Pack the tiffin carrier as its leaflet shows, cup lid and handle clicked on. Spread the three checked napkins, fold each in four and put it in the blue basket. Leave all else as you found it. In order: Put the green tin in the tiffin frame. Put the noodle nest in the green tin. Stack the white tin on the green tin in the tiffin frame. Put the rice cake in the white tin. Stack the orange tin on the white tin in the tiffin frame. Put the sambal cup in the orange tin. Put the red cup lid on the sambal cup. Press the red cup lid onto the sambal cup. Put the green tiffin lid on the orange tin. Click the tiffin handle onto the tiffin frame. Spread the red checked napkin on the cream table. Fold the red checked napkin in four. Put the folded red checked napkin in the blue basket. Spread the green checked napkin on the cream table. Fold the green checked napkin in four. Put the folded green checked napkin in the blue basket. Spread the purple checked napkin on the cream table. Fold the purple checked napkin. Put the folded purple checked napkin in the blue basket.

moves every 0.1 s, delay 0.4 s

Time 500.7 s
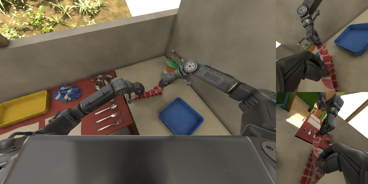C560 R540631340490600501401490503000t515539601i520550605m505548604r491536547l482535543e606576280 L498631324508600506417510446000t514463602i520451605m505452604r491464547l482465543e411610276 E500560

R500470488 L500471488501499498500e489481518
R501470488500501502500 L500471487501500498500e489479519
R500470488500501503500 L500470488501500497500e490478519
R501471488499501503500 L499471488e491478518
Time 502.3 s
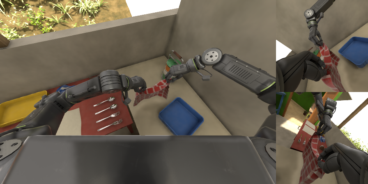C560 R540606330483599501402483507000t515539601i520550605m505548604r491536547l482535543e615566272 L498606315514599509419517444000t514463602i520451605m505452604r491464547l482465543e404594289 E500560

hold
hold
hold
hold
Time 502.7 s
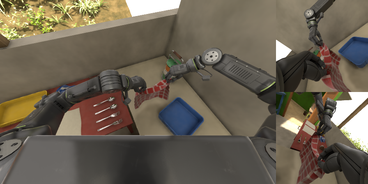C560 R540606330483599501402483507000t515539601i520550605m505548604r491536547l482535543e615566272 L498606315514599509419517444000t514463602i520451605m505452604r491464547l482465543e404594289 E500560

hold
hold
hold
hold
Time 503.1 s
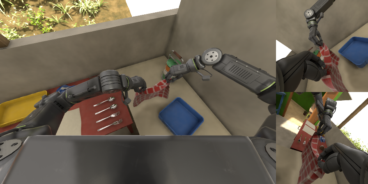C560 R540606330483599501402483507000t515539601i520550605m505548604r491536547l482535543e615566272 L499606315514599509419517444000t514463602i520451605m505452604r491464547l482465543e404594289 E500560

hold
Ri498491497
hold
hold
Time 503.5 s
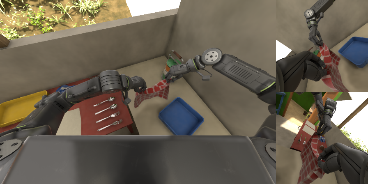C560 R540606330483599501402483507000t515539601i520550605m505548604r491536547l482535543e615566272 L499606315514599509419517444000t514463602i520451605m505452604r491464547l482465543e404594289 E500560

hold
hold
hold
hold
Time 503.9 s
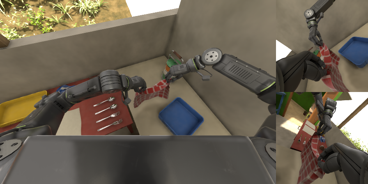C560 R540606330483599501402483507000t514539601i519550605m505548604r491536547l482535543e615566272 L499606315514599509419517444000t514463602i520451605m505452604r491464547l482465543e404594289 E500560

hold
hold
hold
hold
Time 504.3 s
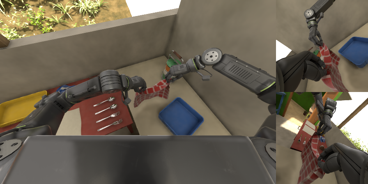C560 R540606330483599501402483507000t514539601i519550605m505548604r491536547l482535543e615566272 L499606315514599509419517444000t514463602i520451605m505452604r491464547l482465543e404594289 E500560

R499504499 L500504499
R499510500501501500500 L500510499501500499500e495498498
R498517500 L500517500e492496497
R497522502501501501500 L498522502e491498495
R496524506501502500500 L496524507501499501500e494501494
R494523512502503500500 L494523512501498502500
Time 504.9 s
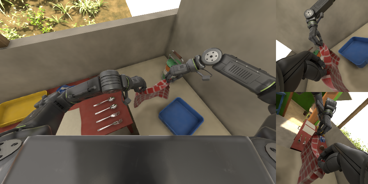C560 R540606331483599501402483507000t514539601i519550605m505548604r491536547l482535543e615566272 L499606315514599510419517444000t514463602i520451605m505452604r491464547l482465543e404595289 E500560

R493521515503503499500 L493521515502497503500
R492520517504503499500 L493521517502497503500
R492519518504504499500 L492520517502497503500
R491519518503504499500e489508513 L492519518502498503500e501506495
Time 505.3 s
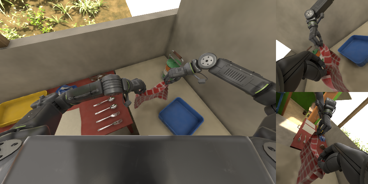C560 R539614332483598502402483508000t514539601i519550605m505548604r491536547l482535543e613569273 L498614317514598511419518444000t514463602i520451605m505452604r491464547l482465543e401594287 E500560

R491518518503504499500 L492518519502498503500
R492518519503503499500 L492518519502497502500
R491517519503503499500 L491518520503497502500
R491517520503504499500 L491517520503497502500
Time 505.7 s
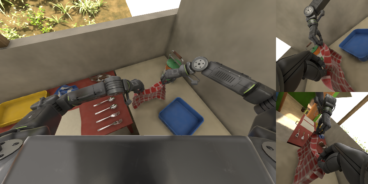C560 R537621338484598506402483512000t514539601i519550605m505548604r491536547l482535543e610573277 L496621322510599513420516442000t514463602i520451605m505452604r491464547l482465543e401596286 E500560

R491517520504504499500 L491517520503497503500
R491517519503504499500 L492517519502497503500
R491517519503503500500 L492517519502497502500
R492517519503503500500 L492518519502497502500
